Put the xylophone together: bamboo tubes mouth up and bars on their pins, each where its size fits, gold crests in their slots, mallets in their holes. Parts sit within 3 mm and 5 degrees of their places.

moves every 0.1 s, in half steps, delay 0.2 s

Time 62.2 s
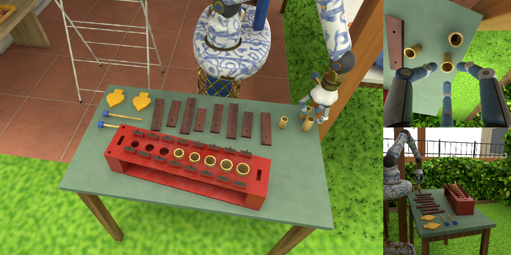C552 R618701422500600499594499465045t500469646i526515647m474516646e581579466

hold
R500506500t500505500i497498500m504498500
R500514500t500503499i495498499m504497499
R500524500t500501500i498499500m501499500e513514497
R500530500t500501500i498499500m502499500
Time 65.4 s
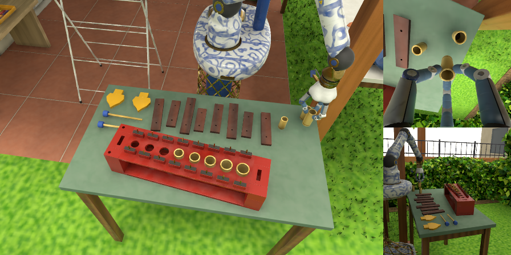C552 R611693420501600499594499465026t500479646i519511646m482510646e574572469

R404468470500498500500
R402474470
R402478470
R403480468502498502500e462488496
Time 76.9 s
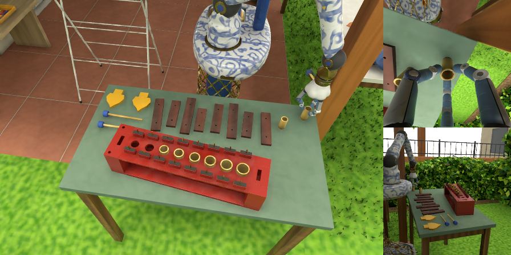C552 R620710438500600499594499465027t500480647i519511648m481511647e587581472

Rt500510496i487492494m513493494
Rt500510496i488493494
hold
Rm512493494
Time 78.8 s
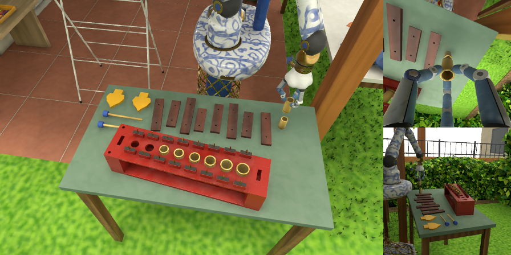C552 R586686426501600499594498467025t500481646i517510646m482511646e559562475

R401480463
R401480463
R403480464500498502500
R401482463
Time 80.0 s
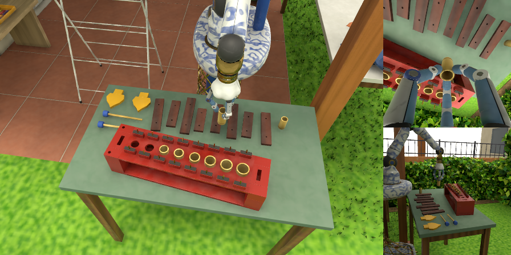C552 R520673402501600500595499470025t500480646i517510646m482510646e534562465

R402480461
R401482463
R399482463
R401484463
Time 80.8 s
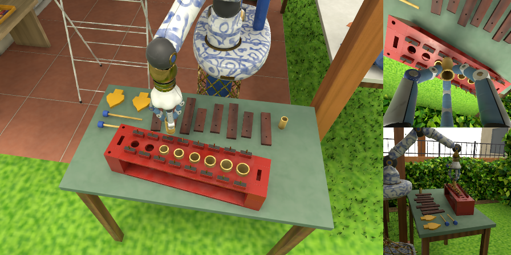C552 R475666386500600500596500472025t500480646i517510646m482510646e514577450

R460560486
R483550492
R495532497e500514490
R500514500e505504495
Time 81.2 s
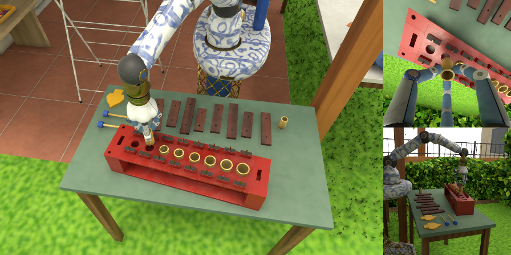C552 R462676381500600500596500472025t500480646i517510646m482510646e506588444

R502504500e504500499
hold
hold
Ri489493495m512494494
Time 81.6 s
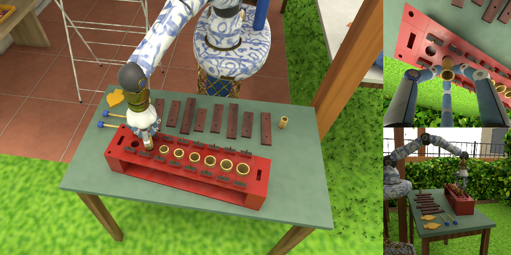C552 R462679381499600500596501472025t500480646i517510646m482510646e507588443

hold
hold
R500504502
R499508504498498500500
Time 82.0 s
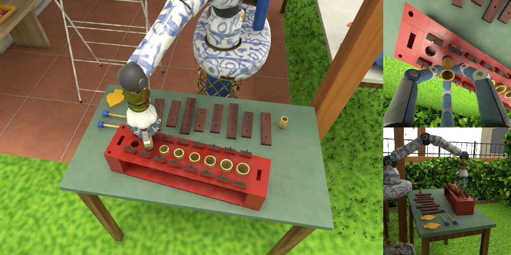C552 R462679381499600500596501472025t500480646i518510646m482511646e507588443

R499512504
R500516502
R500534500
R502548500
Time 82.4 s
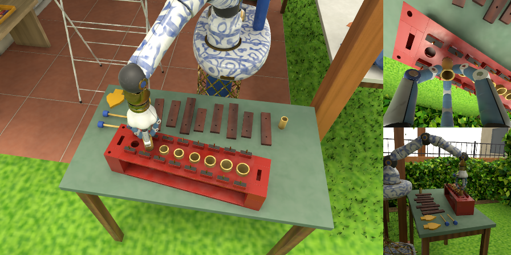C552 R462682382499600499596500473025t500480646i518510646m482511646e506588443

R500538500
R500518500
hold
Rm511492495
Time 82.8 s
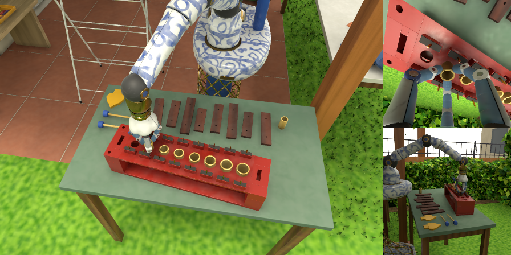C552 R462689381499600499596500473025t500480646i518510646m482511646e505592442

R500500500
hold
hold
hold
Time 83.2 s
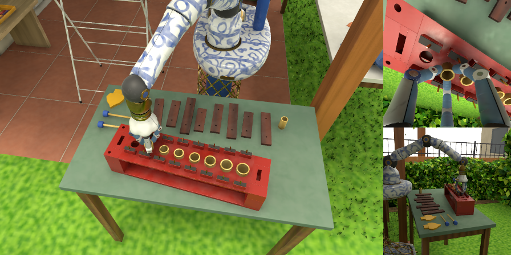C552 R462690381499600499596500473025t500480646i518510646m482510646e505592441

R500500500t500505498i494497498m506496498
R500502500t500501500i499500500m501500500
Rt500499500i501500500m499500500
R500498502t500498500i502500500m499501500
R500494502t500498499i502501499m498501499
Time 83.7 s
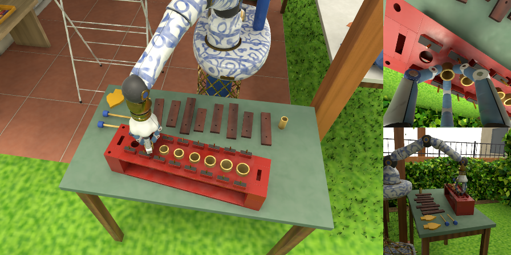C552 R462690381499600499596500473027t500479647i519511647m481511647e505592441

R500494500t500497499i502501499m498501499
R500486500t500493500i505503500m494503500
R504474501m496502500
R513454505
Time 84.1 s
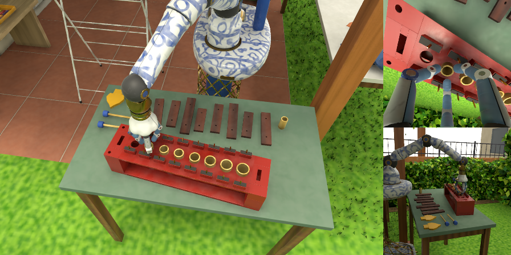C552 R462688381499600499596500473034t500475646i521512646m478513646e506591442

R529442510m499501500
R559450520500502500500
R586470528
R599490533
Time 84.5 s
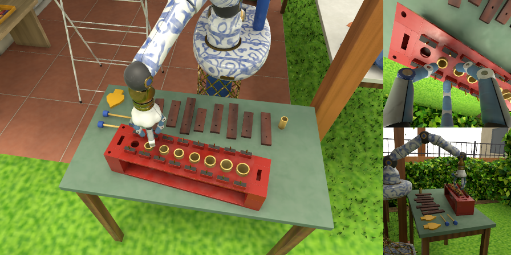C552 R469678384499600498596500472041t500471647i524514647m475514646e511582447

R603504536502502500500e560458525
R603512536e559466522
R603514536502502498500e550472525
R603514536e546476526
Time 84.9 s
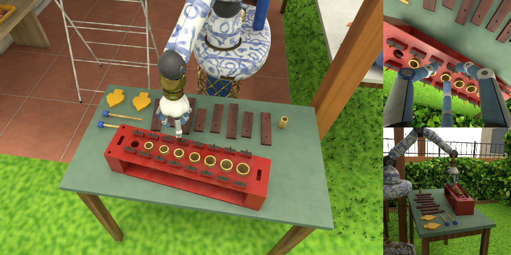C552 R491678391499600498596501471041t500471647i525514647m475514646e524571453

R601514535e544478523
R601514535502502498500
R601514535
R601512535
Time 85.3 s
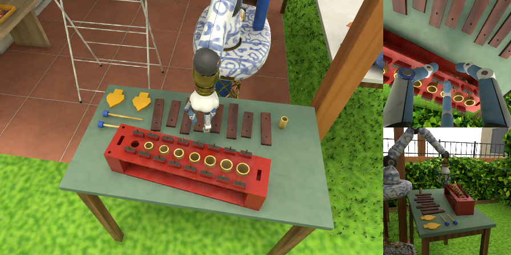C552 R514681399499600498595500470041t500471647i525514647m475514646e534566459

R601512535500502500500
R599514535
R601514535502502498500
R601514533502502498500
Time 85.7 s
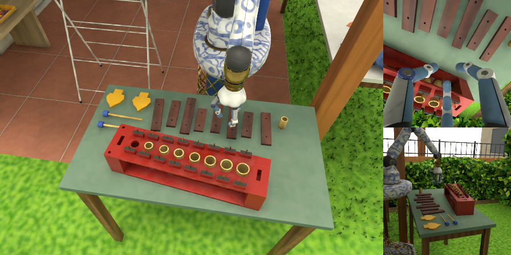C552 R537685407499600498595500468041t500471647i525514647m475514646e543563464

R601514533500502498500
R601514535500502498500e548502516
R601514535
R601514535
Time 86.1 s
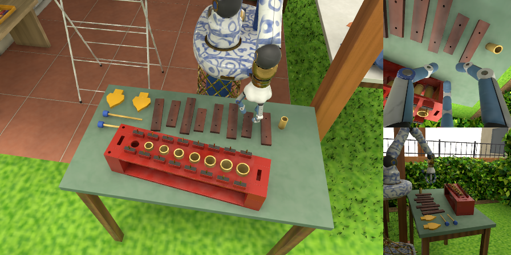C552 R559688414500600499594500467041t500471647i525514647m475514646e553563468

R599516535500502500500
R597524534
R592536531500502498500
R571550523
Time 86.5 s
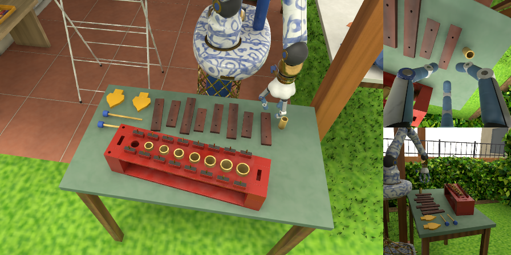C552 R582692422499600499594500466041t500471647i525514647m475514646e564566471

R546556516
R523546509
R507530504
R502514500
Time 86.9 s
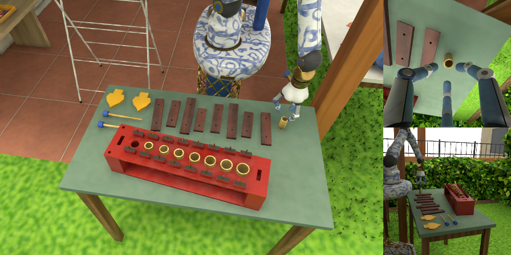C552 R593703426500600499594500465041t500471647i525514647m475514646e573573467

R500504500
hold
hold
hold
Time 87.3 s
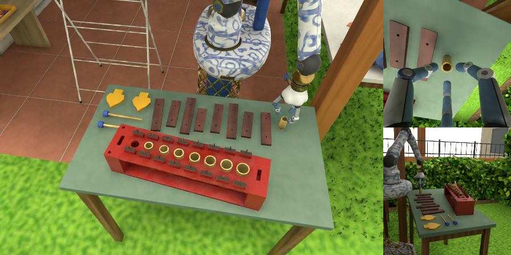C552 R594705426500600499594499465041t500471647i525514647m475514646e574574466

R500506500t500504500i497498500m504498500
R500514500t500504499i496498499m504498499
R500524500t500502500i498499500m501499500
R500532500t500501500i498499500m501499500
R500526500t500505499i494497498m505497499
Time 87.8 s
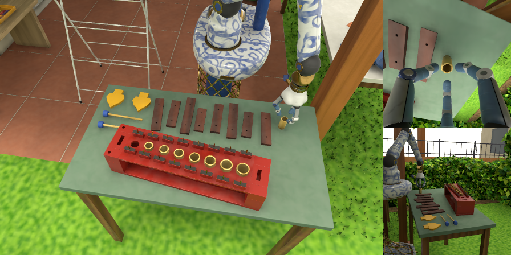C552 R594707426501600499594499465035t500474646i522513646m478513646e575576464

R500518500t500501500i499499500m501500500
Rt500504498i495497498m505497498
Rt500498501i503501501m498501501
hold
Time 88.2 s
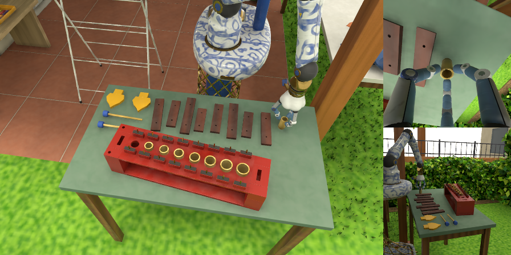C552 R594712426500600499594499465029t500477646i519511646m480512646e576579462

Rt500498501i503502501
Rt500502501i499500501m501499501
Rt500505500i496498500m504498500
Rt500505500i496498500
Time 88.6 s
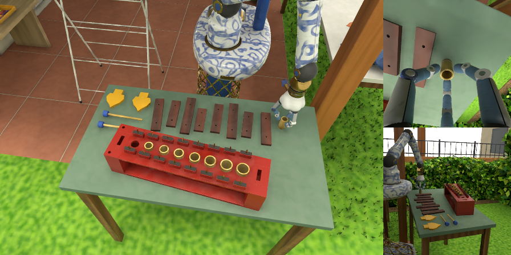C552 R594712426501600499594499465032t500476647i521512646m479512647e576579462

Rt500506500i495498500m505497500
Rt500501500i499500500m501499500
Rt500504497i495497497m506497497
Rt500508495i490494494m510494494
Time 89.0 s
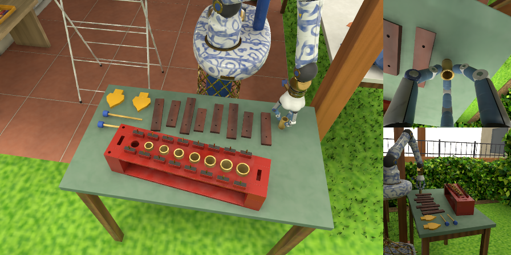C552 R594712426501600499594499465025t500480648i518511647m482511647e576579462

Rt500510495i487492493m513493493
Ri488493494m511493494
hold
Rm511494495
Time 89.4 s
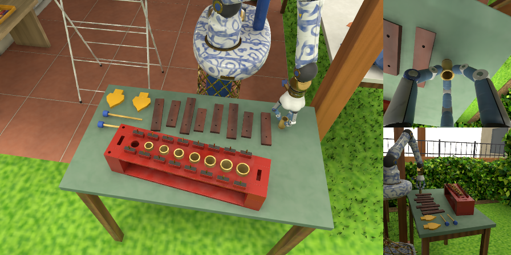C552 R594712426501600499594499465023t500481646i517510646m483510646e576579462

hold
hold
R500490500
R498474500
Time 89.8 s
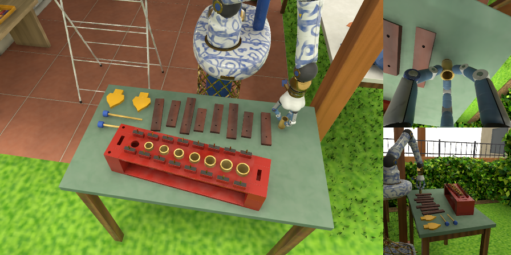C552 R594712426501600499594499465023t500481646i517510646m483510646e576579462

R492454498e486470528
R482436496e477460534
R459428490e459454530
R435432480
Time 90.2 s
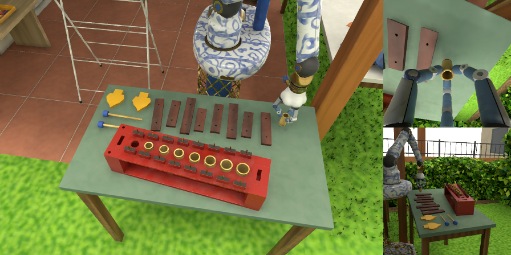C552 R592703426501600499594499465023t500481646i517510646m483510646e572572467

R419444477502498500500
R410460473i489492495
R404472472
R402476472500498502500
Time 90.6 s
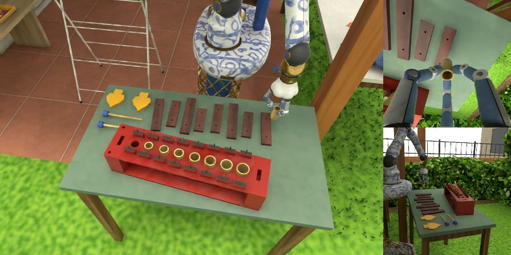C552 R575690421501600499594499466023t500481646i517510646m483510646e559564470

R400476471
R400478471
R402480472502498500500
R404480472e467500491
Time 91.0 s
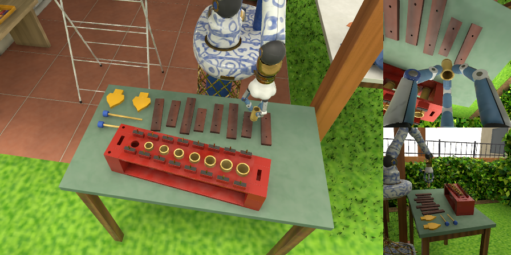C552 R553685414501600499594499467023t500481646i517510646m484510646e548562469

R402478472
R400478471500498502500
R400480471
R402480472
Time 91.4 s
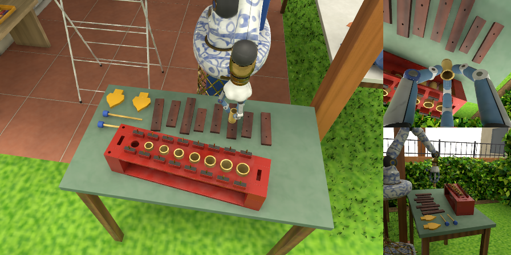C552 R531680408501600500595499468023t500481646i517510646m484510646e540562467

R402478472
R402478472500498500500
R402480472
R402480470498498502500
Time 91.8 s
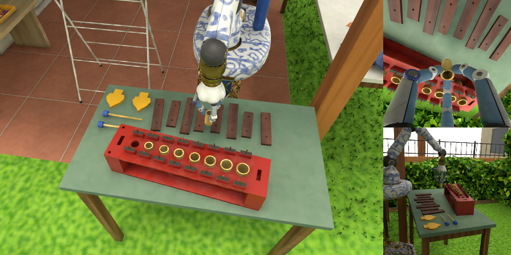C552 R509676402501600500595500469023t500481646i517510646m484510646e531564462

R400480471i488492494m510493495e464522474
R402478472
R402478472500498500500
R400480471
